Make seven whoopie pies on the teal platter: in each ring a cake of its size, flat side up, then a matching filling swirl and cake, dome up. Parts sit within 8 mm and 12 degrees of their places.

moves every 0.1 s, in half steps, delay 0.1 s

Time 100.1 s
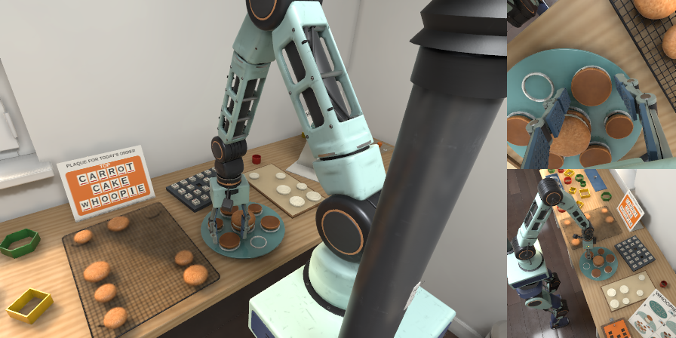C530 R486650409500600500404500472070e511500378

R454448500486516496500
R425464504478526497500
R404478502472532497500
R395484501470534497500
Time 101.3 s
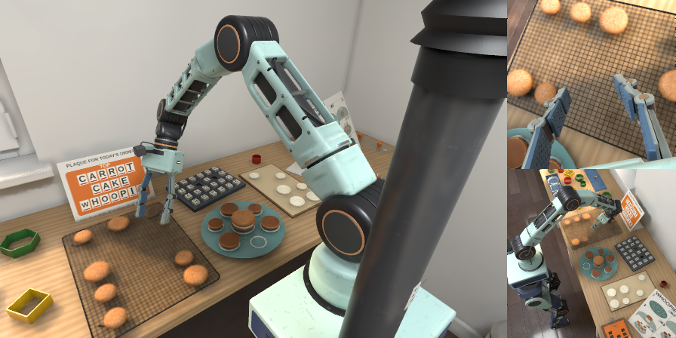C530 R431634410482585452407501536067e495522394

R392514504474538517500
R392522506477538518500
R395528507478536522500
R399534508480536521500
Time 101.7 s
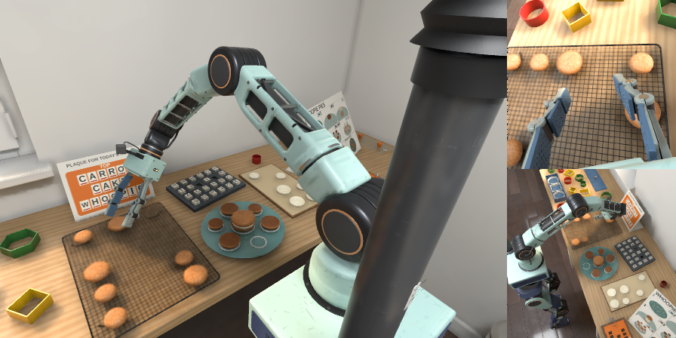C530 R408637410459572444420501560067e491536401

R403538507482536521500
R420534505485530520500
R445526505490522516500
R468516506497514509500
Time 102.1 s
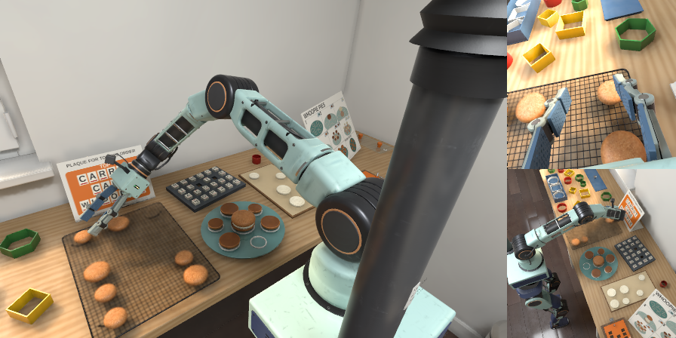C530 R387644410437557447436501576067e488551407

R489508504499508504500
hold
hold
hold
